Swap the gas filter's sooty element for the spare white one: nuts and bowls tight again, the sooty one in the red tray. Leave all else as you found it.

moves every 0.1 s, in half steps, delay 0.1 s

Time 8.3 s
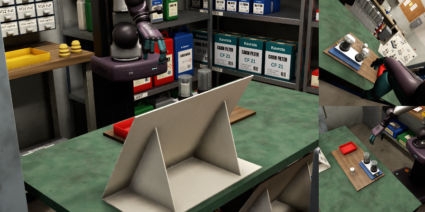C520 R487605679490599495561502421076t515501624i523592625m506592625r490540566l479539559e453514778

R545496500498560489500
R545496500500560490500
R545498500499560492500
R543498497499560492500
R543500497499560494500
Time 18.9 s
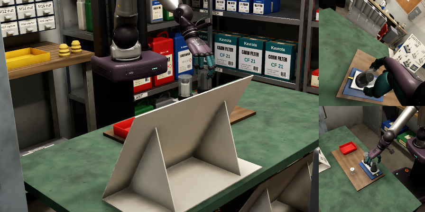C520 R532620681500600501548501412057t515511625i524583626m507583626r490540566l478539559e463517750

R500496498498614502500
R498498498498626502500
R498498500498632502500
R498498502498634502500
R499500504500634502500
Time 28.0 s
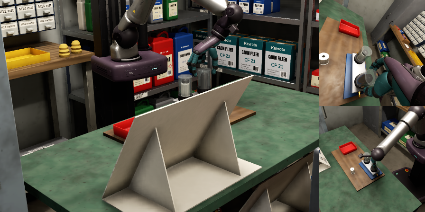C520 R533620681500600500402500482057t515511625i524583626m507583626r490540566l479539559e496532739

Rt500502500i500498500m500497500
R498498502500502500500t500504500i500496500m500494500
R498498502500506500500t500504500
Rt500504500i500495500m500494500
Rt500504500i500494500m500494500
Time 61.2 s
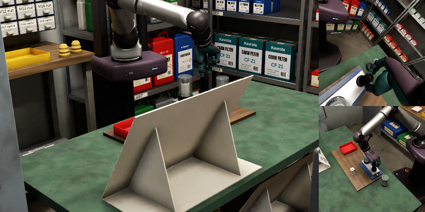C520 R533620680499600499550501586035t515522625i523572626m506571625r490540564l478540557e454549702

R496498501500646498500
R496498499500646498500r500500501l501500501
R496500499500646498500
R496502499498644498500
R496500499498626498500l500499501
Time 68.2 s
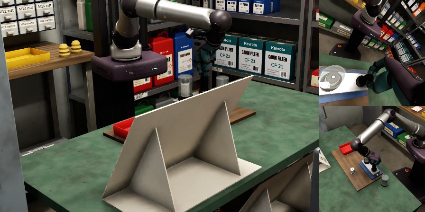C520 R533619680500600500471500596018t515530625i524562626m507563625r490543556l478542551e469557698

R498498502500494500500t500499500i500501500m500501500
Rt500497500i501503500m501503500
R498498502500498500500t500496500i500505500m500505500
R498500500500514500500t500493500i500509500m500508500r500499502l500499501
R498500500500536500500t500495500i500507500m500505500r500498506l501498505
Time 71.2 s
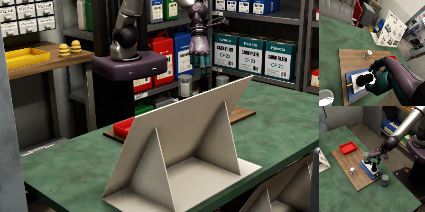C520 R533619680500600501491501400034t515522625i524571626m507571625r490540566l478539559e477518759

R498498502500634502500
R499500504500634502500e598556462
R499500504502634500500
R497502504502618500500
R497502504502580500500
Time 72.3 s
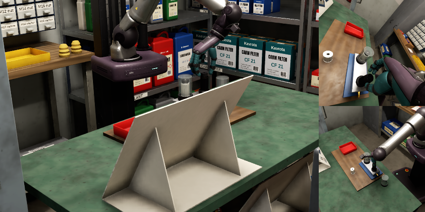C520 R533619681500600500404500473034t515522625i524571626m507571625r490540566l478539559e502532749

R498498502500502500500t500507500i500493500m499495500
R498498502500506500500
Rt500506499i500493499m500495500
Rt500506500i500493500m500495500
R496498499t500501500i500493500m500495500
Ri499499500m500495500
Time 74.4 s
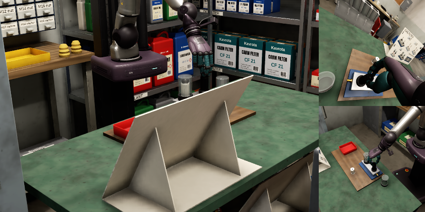C520 R533619681499600501543501410018t515530625i524563626m506563625r490541557l478541552e468516756

R496498499500434500500r500501499l500501499
R496500499500434498500
R496500499502434498500
R498500500502424498500
R498500500502406498500e419546393
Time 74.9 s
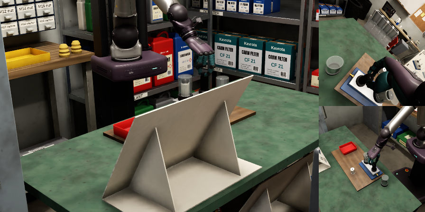C520 R533619681499600499580501440017t516530625i524563626m505563625r490542556l478542550e457517746

R498498500503388496500
R498496500503374496500
R498496500505366497500
R498496500505362497500
R498498500504360499500
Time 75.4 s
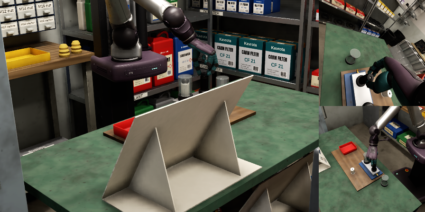C520 R533619681499600499599501513018t516530625i524562626m505563625r490542556l478542550e442530722

R498498500502360498500t500516495r499501500
R498498502502360500500
R498498502502362500500
R498498502502362500500
R498496500504362503500
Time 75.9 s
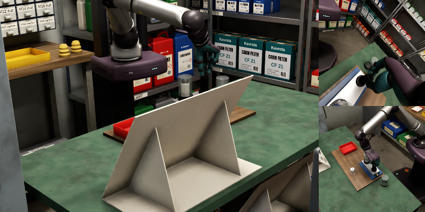C520 R533619680501600498542501591018t516530625i524562626m505562625r490543556l478542550e451550701

R498496502504378503500
R500492502503418505500
R498492502502458502500
hold
hold
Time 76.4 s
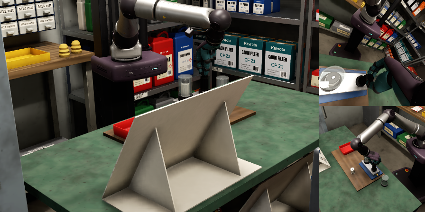C520 R533619680501600500470500595017t514530624i524562626m505563625r490543556l478542550e468558697

Rt501511497i499492498m501495498
Rm501496498
hold
R498496502500502500500
R498482502500516500500
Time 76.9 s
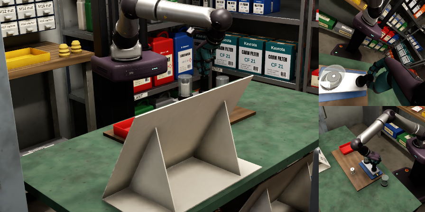C520 R533618680500600500468500595018t514530624i524562626m507564625r490543556l478542550e469558697

R498462502500534500500
R505454497500552500500
R516460489500560500500
R537492476500560500500
R557530461500558500500t503512497m499495498
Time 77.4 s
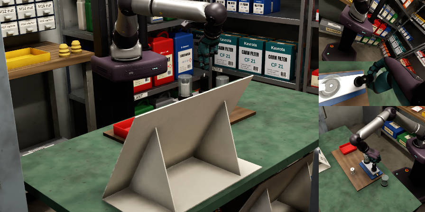C520 R534612680500600500492500600018t514530624i524562626m507564625r490543556l478542550e465555699

R578562447500560500500
R592582439500562500500t503513497m500494498
R592600439500560498500t503515496i498491497m500494498
R585614444498556498500t503516496i498490497m500493498
R560620460498540498500
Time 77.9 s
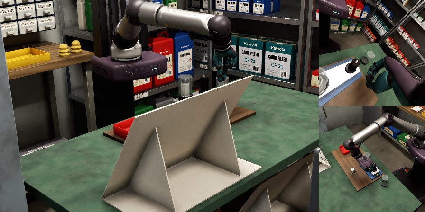C520 R549624669499600501535499594018t515530625i524562626m506563625r490543556l478542550e474565695

R534618478
R514594492t502516495
R502568498498502500500
R498536502t502514496i498491497m500495498
R498516502t502511497i498492498m500496498
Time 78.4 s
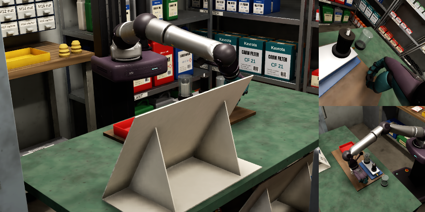C520 R557646664500600501551500586017t515530625i524562626m506563625r490543556l478542550e479577692

hold
Rt502512497
Rt502513497i499492497
Rm500495498
Rt501508498i499495498m500497499
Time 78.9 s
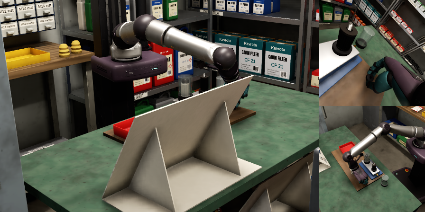C520 R557648664500600500551500586018t515529625i524562626m506563625r490543556l478542550e479578692

Rt500501500i499499500m500499500
R498498502t500498500i499502501m500502500
Rt500496500i500504500m500504500
R498488502498502498500t500493500i500511500m500508500r500499501l500499501
R498464502495506493500t500482499i501522498m500519500r500500503l501497503
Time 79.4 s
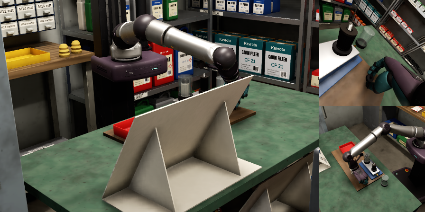C520 R557648664500600500551500586022t515527625i524563626m506565625r490543556l478542550e479578692

R493430503488512488500t500481499i499524498m500520500r500499504l500499504e449442503
R488394508483518483500i499515499r501497505l501498504e423412513
R472372520477522478500i499505500r500498506l501499505e392386528
R449366536476524474500
R421374555477524472500r500501503l500501503
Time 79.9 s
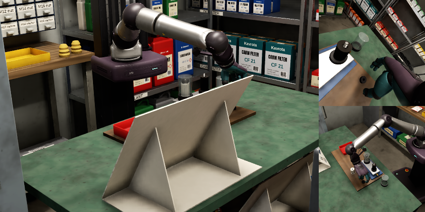C520 R556633664508599491559503581066t515507624i523589625m506587625r490540562l479539556e467565694

R399396570479524472500r500500502l500500502
R389422576482522475500
R398450572485518479500
R421476557491514484500
R451504538496510489500i500499500
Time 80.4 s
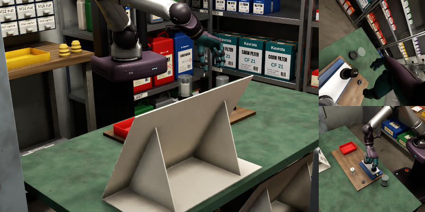C520 R538612676524593473572502570067t515506624i523588625m506587625r490540566l479539559e435540712

R474520520499506494500
R490520508
hold
hold
hold
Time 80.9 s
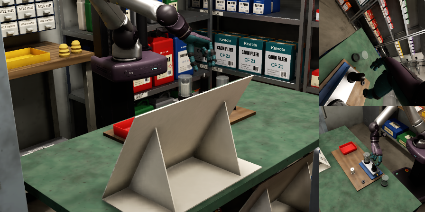C520 R532614681527592470575500566066t515506624i523587625m506587625r490540566l479539559e427538717

hold
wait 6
R500516502t500507500i500494500m500495500
R500534502
R499550504i500494500m500495500
R500554502t500505500i500495500m500495500
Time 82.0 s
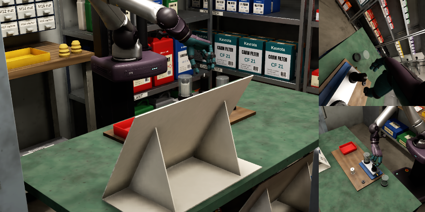C520 R532617681527592470575499566056t515511624i523582625m506583625r490540566l479539559e427539716

R500548502t500504500i500495500m500495500
R499538504t500504500i500495500m500495500
R499522504t500504500i500495500m500495500
Rt500504500i500496500m500495500
Rt500504500i500496500m500495500
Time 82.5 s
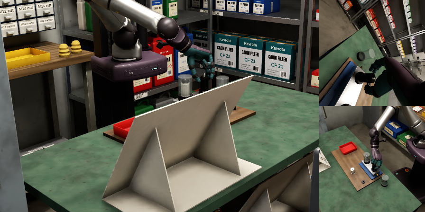C520 R532625681527592470575499566043t515517624i523574625m506576625r490540566l479539559e427542712

Rt500503500i500496500m500495500
Rt500503500i500496500m500495500
Rt500503500i500496500m500495500
Rt500504500i500496500m500495500
Ri500496500m500495500
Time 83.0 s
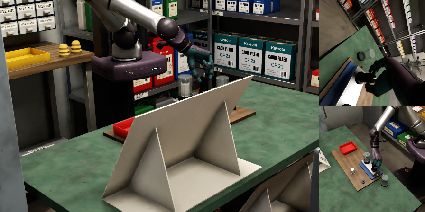C520 R532626681527592470575500566031t515522624i523568625m506568625r490540566l479539559e427543712

Rt500504500i500496500m500495500
Rt500504500i500496500m500494499
R498500500t500499500i500498500m500500499
Rt500504499m500497498
R498500500t501510498i500496499m500495498r500500497l501501498
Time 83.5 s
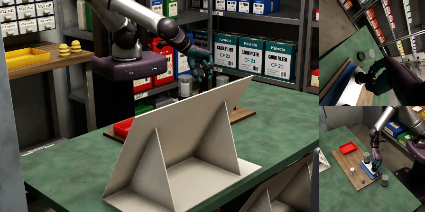C520 R532626681527592470575500566026t515524624i523565626m506565626r490540566l479539559e427543712

Rt501512498m500493498
Rt501508498m500494498r500500497l501501497
Rt500508498i499495498m500493498r500500497
R500486502500504500500r500500497l500500498
R498464502500506498500r500500497l500500498
R498438502503510496500t501510498r500500497l500500498
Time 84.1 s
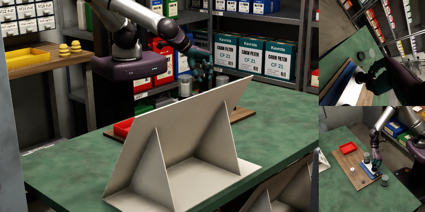C520 R532626681527592470575499566023t515526624i524564625m507564626r490540561l479540556e428542712

R498420502503512494500
R498410502503514494500i499495499r500501497l500501498
R498406500505516495500l500501498
R492412490505516497500l500501498
R476428474502516498500t500511498r500501499
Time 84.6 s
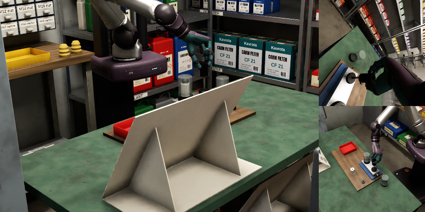C520 R532610681527591470581496559023t516526624i524564625m507564626r490541558l478541553e426536720

R457450446500516500500
R433476419498516502500
R416492398496518501500r499501499l500501499
R406502386495518503500
R405504384495518503500
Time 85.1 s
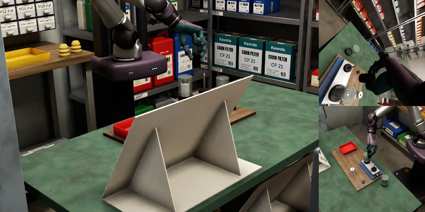C520 R523601669523591467587496549023t515526624i524564625m507563626r490542556l478541551e422534724

R403506382493518505500
R403506382493518505500
R403506384493518505500
R403506384493518503500
R403506384493518503500
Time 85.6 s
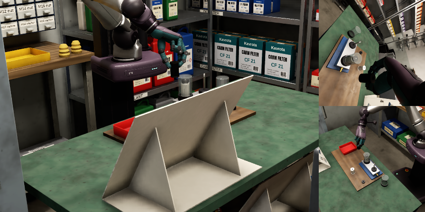C520 R502602643516590461593499537023t515526624i524564625m507563626r490542556l478542551e418540720

R403508382491518503500
R405512382491518503500
R411532393491518503500
R425562408494520501500
R444592435496518497500t501513497i499494499r500501500
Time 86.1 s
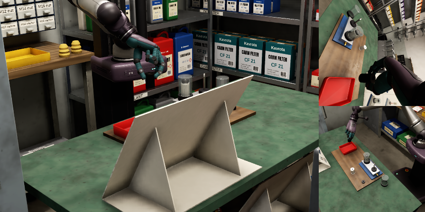C520 R482605619510589455597502525023t515526624i524564625m507563626r490542556l478542551e416548712

R468610462497516495500t501514496i499494498m499493497
R486604485499512496500
R496580499499510496500
R500550502
Rt500509498i500496499m500495498
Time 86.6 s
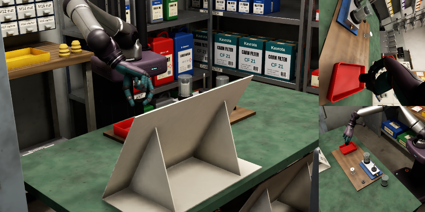C520 R475624610507588453599500515022t516526624i523564625m506563625r490543556l478542551e413558707

hold
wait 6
R501498504
hold
hold
hold
